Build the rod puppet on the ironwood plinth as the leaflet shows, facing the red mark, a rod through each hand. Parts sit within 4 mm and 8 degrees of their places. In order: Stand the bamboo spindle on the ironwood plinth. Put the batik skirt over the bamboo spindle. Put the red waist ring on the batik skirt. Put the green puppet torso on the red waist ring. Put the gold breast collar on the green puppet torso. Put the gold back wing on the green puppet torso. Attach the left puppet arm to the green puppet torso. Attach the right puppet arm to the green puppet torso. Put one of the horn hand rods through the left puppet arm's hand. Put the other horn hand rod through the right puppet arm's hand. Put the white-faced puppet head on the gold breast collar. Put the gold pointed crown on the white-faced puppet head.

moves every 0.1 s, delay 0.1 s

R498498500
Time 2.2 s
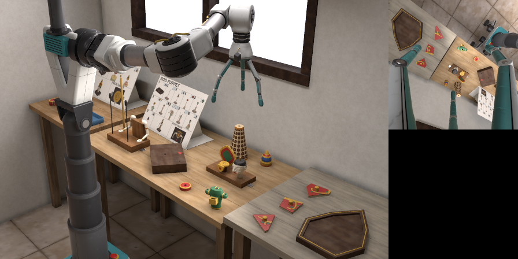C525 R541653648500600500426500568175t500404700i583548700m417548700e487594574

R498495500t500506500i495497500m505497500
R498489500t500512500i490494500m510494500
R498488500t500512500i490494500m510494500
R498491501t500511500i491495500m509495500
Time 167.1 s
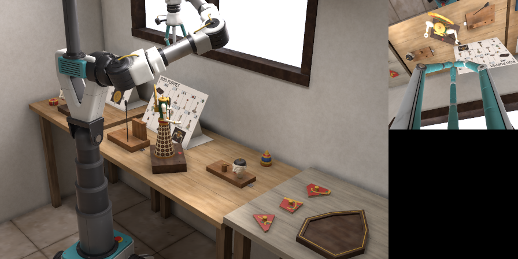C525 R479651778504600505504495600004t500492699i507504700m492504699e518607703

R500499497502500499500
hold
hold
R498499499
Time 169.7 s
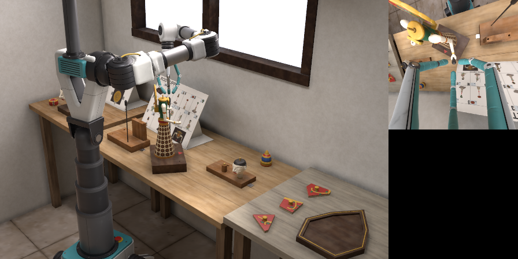C525 R469699787503596471494529595032t500478699i519511700m481511699e511626731

R498509498
R498519496499500500500
R499525494
R499523494
R499515495
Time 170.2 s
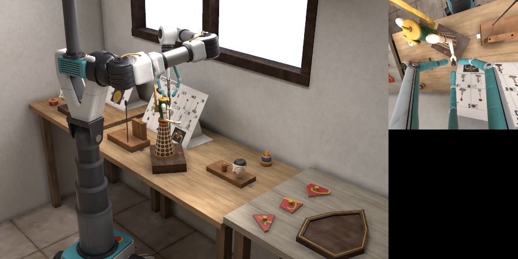C525 R469705786502595470494530595032t500478699i519511700m481511699e512630731

hold
hold
hold
hold
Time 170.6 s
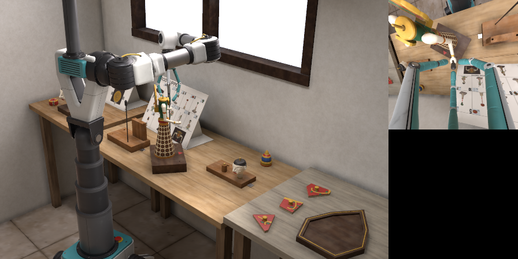C525 R469708785502595470494530595032t500478699i519511700m481511699e512631731

Rt500509501i491495500m508495501
hold
Rt500510500i491495500m509495500
Rt500506500i495497500m506496500
Ri496498500
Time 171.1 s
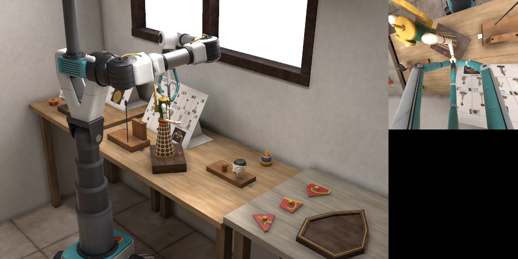C525 R469708785502595470494530595013t500487700i511506700m489507700e512631731

Rt500506499i494496499m507496499
Rt500508497i491495498m509494497
Rt500510496i489493497m512492495
Rt500512495i487492495m513491494
Rt500513495i486491494
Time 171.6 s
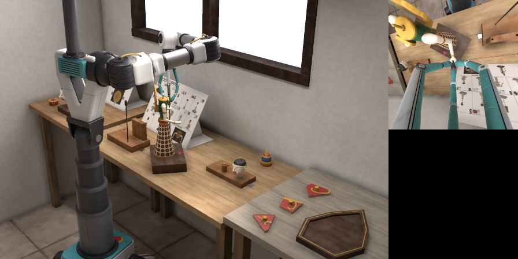C525 R469708785502595470494530595009t500490700i510506701m490506701e512631731

Rt500514494m514490494
hold
hold
R498497501
R498496501499500500500
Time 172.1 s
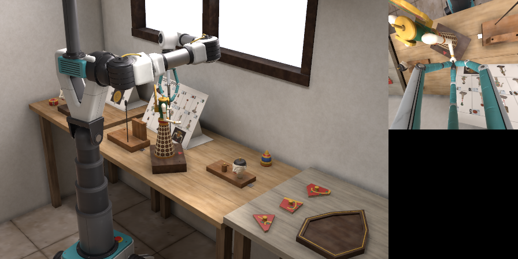C525 R469708785502595470494530595009t500490699i510506701m490506701e512631730

R499494501
R499493501
R500493500501499500500
R501493499503498500500
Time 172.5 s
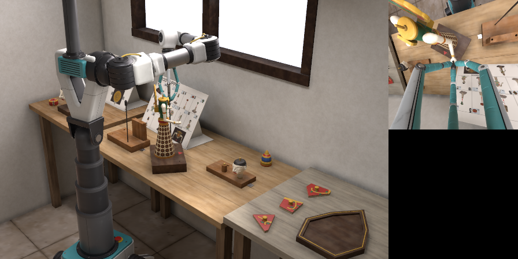C525 R469706785502595469494531595009t500490699i510506701m490506701e512631731

R502494497504498501500
R503494495505498501500
R503494494506498501500
R503494493507497501500
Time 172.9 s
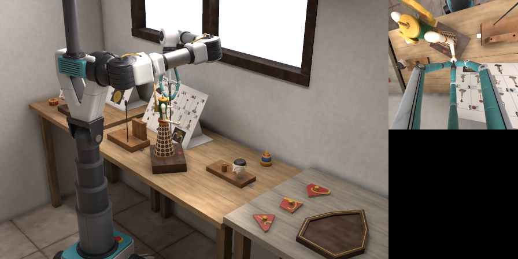C525 R470705784502597474492526596009t500490699i509506701m490506701e514630728

R504493492508497501500
R504493491508497501500
R505494490508497502500
R505496490508497502500
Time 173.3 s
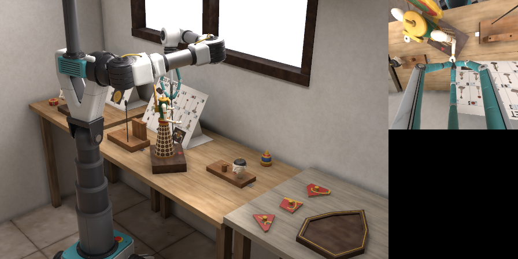C525 R472703783501599483488517598009t500491699i510506701m490506701e517629721

R504497490509497501500
R503498490508497501500
R502498491508497500500
R502498492506497501500
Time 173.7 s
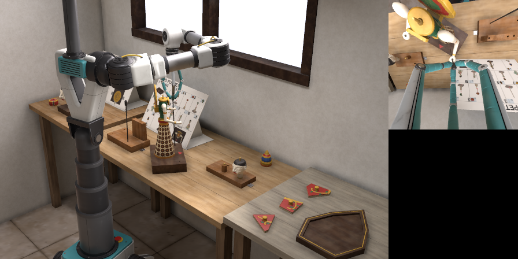C525 R474703780500600493484507599009t500491699i510506701m490506701e521630712

R502499494505498500500
R501499495504499500500
R500499497503499500500
hold
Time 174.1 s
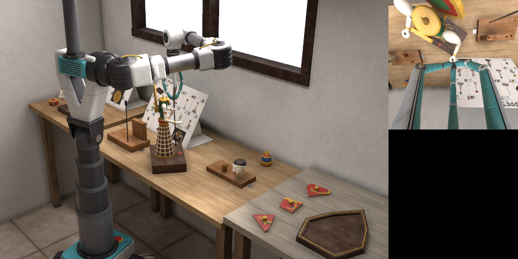C525 R475703778500600499482501598009t500491699i510506701m490506701e523630705

hold
hold
hold
R499499498501500500500
R499499498503500501500
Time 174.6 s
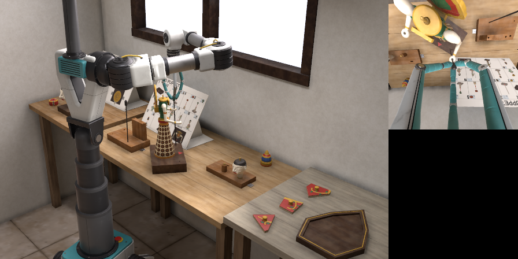C525 R475703778499600500482500598009t500491699i510506701m490506701e523630704

R499499497504500501500
R500499497505500501500
R500499497505500501500
R500500498505500502500
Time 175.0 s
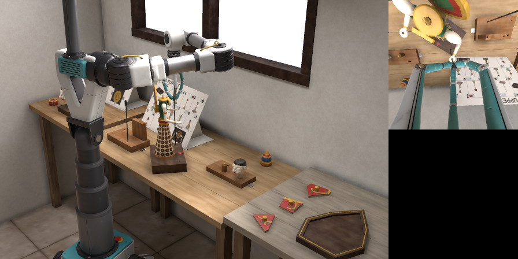C525 R475703778498600504482495598009t500491699i510506701m490506701e524631701

R499499498
hold
hold
hold
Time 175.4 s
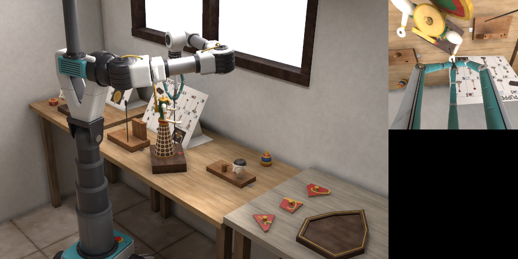C525 R475703778496600508482491598009t500491699i510506701m490506701e525632697

R499500498
R500500497501500499500
R500501495502500499500
R500500495
R500500496502500499500
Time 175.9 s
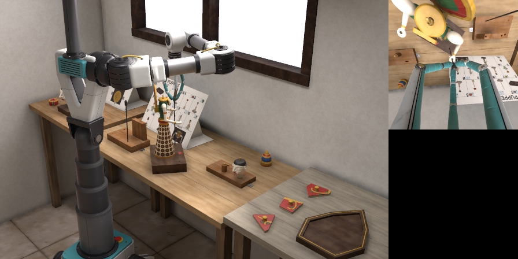C525 R476703777497600509482491598009t500491699i510506701m490506701e525632696

hold
hold
hold
hold
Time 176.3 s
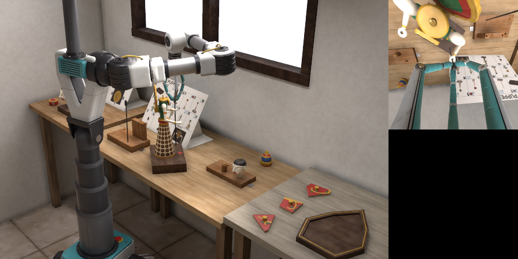C525 R476704776498599511482489598009t500491699i510506701m490506701e526633694

R498500500
R499501500
R499502500
R499502500
hold
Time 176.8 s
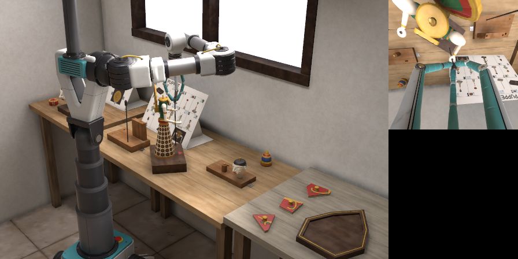C525 R476704776498599511482489598008t500491699i510506701m490506701e526633694

R498501500
R498501500
R498501500e500498497
hold
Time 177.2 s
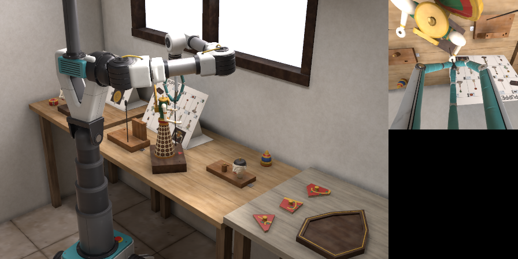C525 R476705776498599511482489598008t500491699i510506701m490506701e526633695

R499500500
R499501500
hold
R498502499
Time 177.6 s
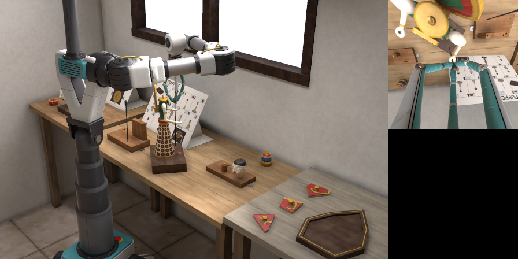C525 R476705776498599511482489598008t500492698i510506701m490506701e526632695

R498499500
hold
hold
R499499500
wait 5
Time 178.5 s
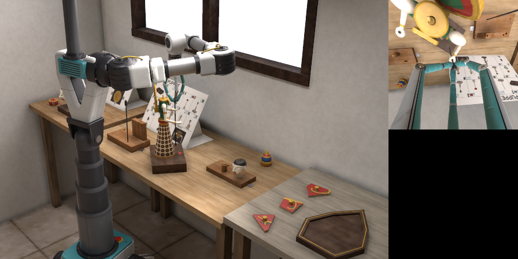C525 R476705776498599511482489598008t500492698i510506701m490506701e526632695

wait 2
R498497499
R498496499
R498496500
R499497502
hold
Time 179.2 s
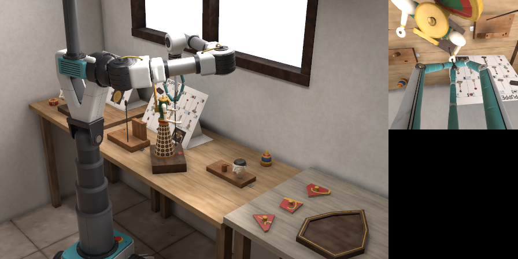C525 R476705776498599511482489598008t500492698i510506701m489506701e526632694

R499499501
hold
hold
hold
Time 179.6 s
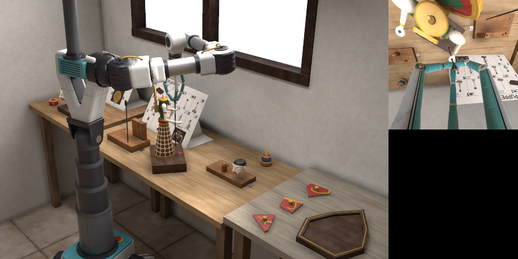C525 R476704777498599511482489598008t500492698i510506701m489506701e526632695

R498499499
R497499498501500500500
R497498497502500499500
R498498497503501499500
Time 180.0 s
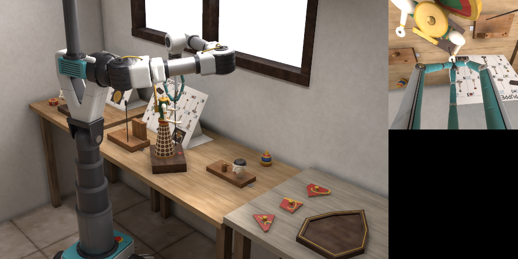C525 R476705777498599511482489598008t500492698i510506701m489506701e526632695

R498498497503501499500
R498499498503500500500
R498499498
R498499499
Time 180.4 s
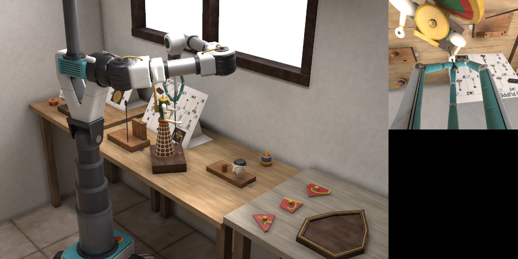C525 R476704776498599514482485597008t500492698i510506701m489506701e526632692

hold
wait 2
R498500500
hold
R499501500
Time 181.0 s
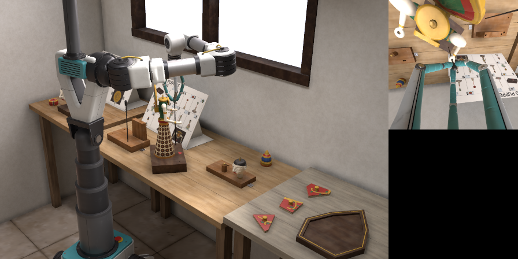C525 R476705776498599515482485597008t500492698i510506701m489506701e526633692

R499501500
hold
R498501499
hold
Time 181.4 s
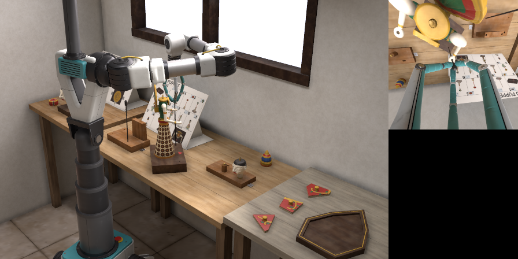C525 R476705776498599515482485597008t500492698i510506701m489506701e526633692

R498501499
hold
R499501500
R498502500
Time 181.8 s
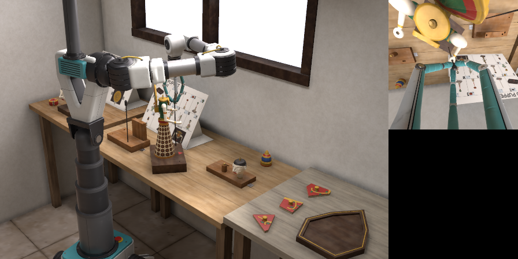C525 R476706776498599515482485597008t500492698i510506701m489506701e526633692

R499503500
R498503500
R499504501
R498505500
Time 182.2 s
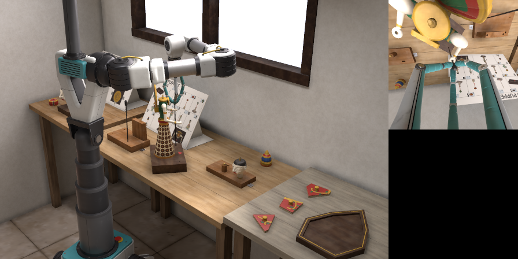C525 R476707776498599515482485597008t500492698i510506701m489506701e526634692

R498506500
R498506500
R499505500
R499505500
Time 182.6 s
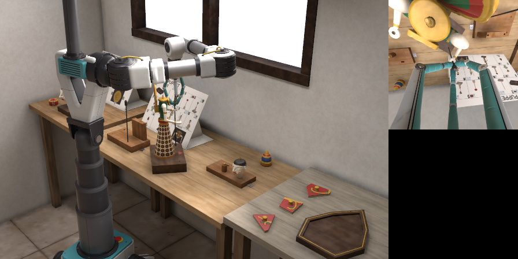C525 R476710776498599515482485597008t500492698i510506701m489506701e526635692

R499504499
hold
hold
R498499500
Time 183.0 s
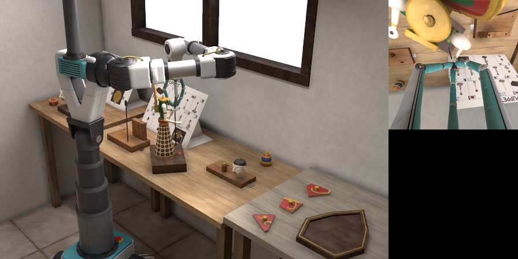C525 R476711776498599515482485597008t500492698i510506701m489506701e526635692

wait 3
Rt500499501i498499499m503499499
Rt500500501i499500500m501500500
Rt500500499i501500500m499500500
Rt500500499m499500500
Rt500499499i501500499m499500499
Rt500498500i502501500m498501500
Rt500495500i504503499m496503499
Rt500495501i503502499m498502499
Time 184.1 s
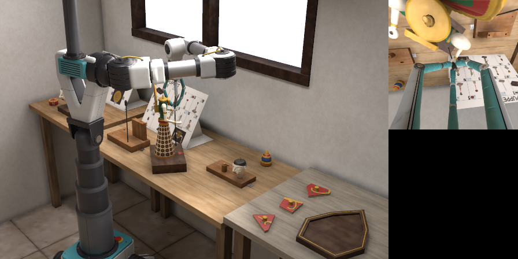C525 R476711776498599515482485597014t500489698i512507701m487507701e526635692

Rt500497501i501500499m500501499
hold
Ri499499500m501499500
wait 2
R499483500t500494500i504503499m496503499
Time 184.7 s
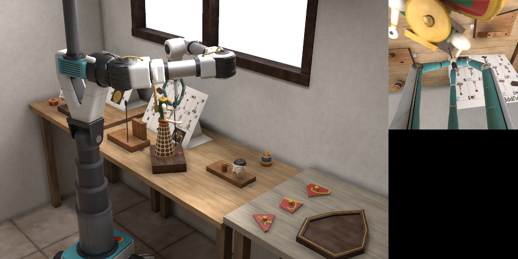C525 R476711776498599515482485597019t500485699i514508700m486508700e526635692

R499465500t500493500i505503499m495503499
R499443500i505503500m495503500e498479496
R497431500500501499500e497472498
R491423502500503500500e495468504
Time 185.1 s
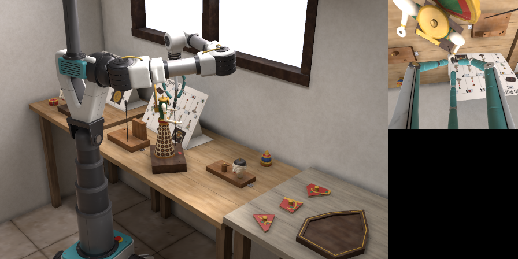C525 R476699776498599515482485597031t500478699i519511699m481511699e526632692

R481424505499507501500e492466515
R462440510497515502500e488467533
R444459516495523502500e482467551
R429481520494529503500e476471563
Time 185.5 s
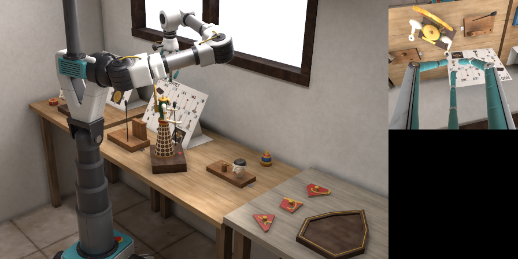C525 R469676778498599514493486599032t500478699i519511700m481511700e523621697

R422495523494532503500e470473567
R420504523494533503500
R421508523495534502500
R421512522495534502500
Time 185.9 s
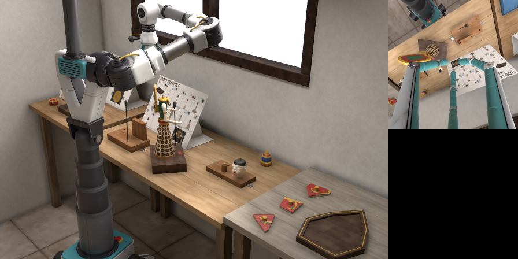C525 R444674785499600507529494596032t500478699i519511700m481511700e513610720

R424518521495532501500e453488559
R434532518496528501500
R447546514497522501500
R466555508499515501500
